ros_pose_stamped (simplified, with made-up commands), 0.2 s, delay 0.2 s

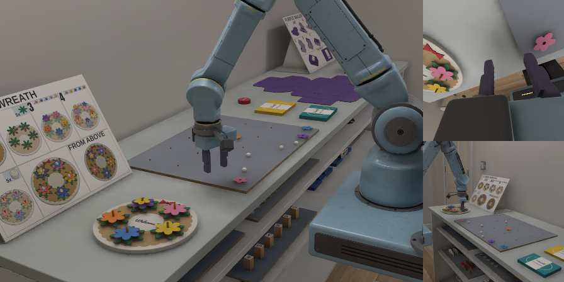R 469 134 73, 0 0 -100, -31 -95 0, 43. Base. Camera -142 1138 563, 48 -81 -34, -86 -51 -3
pose: {position: {x: 0.4693, y: 0.1337, z: 0.0732}, orientation: {x: 0.987, y: -0.159, z: 0.000, w: 0.000}}
gripper: {position: 0.0430}
base: {forward: 0.0000, left: 0.0000, turn_left: 0.000}

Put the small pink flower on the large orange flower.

pose: {position: {x: 0.4351, y: 0.0699, z: 0.0587}, orientation: {x: 0.983, y: -0.181, z: -0.002, w: -0.001}}
